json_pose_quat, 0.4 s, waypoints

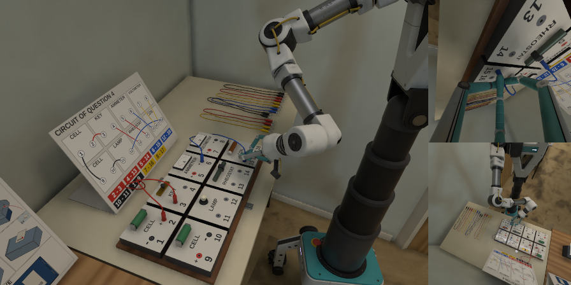R 421 -39 75, 48 -58 -66, 76 -10 64, 13, tips 0 2 196, 13 10 196, 19 -10 178. Base. Camera 444 753 711, 9 -79 -60, -99 -12 0
{"arm": {"position": [0.421, -0.039, 0.075], "rotation": [0.411, 0.742, 0.528, 0.028], "gripper": 0.013, "thumb": [0.000, 0.002, 0.196], "index": [0.013, 0.010, 0.196], "middle": [0.019, -0.010, 0.178]}, "base": [0.000, 0.000, 0.000]}

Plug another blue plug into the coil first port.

{"arm": {"position": [0.422, -0.039, 0.078], "rotation": [0.403, 0.744, 0.532, 0.025], "gripper": 0.000, "thumb": [0.000, -0.002, 0.198], "index": [0.002, 0.001, 0.192], "middle": [0.018, -0.010, 0.178]}, "base": [0.000, -0.001, 0.000]}
